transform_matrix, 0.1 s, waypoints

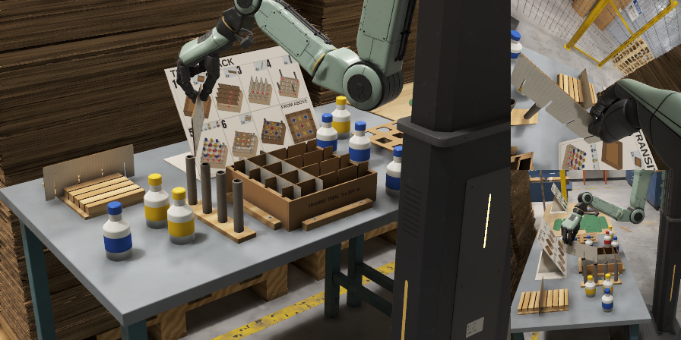R 524 210 247, 19 -7 -98, 53 84 4, 0, tips 19 48 148, 30 65 150, 7 65 149, -14 52 67. Base. Camera -997 991 780, 78 -48 -39, -53 -85 -2
matrix: -0.824 0.534 0.188 0.524 0.532 0.844 -0.069 0.210 -0.196 0.043 -0.980 0.247; gripper: 0.000; thumb: 0.019 0.048 0.148; index: 0.030 0.065 0.150; middle: 0.007 0.065 0.149; ring: -0.014 0.052 0.067
base: 0.000 0.000 0.000

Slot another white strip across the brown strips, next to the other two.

matrix: -0.947 0.256 0.193 0.484 0.260 0.966 -0.006 0.135 -0.188 0.045 -0.981 0.246; thumb: 0.020 0.062 0.143; index: 0.029 0.057 0.147; middle: 0.008 0.059 0.147
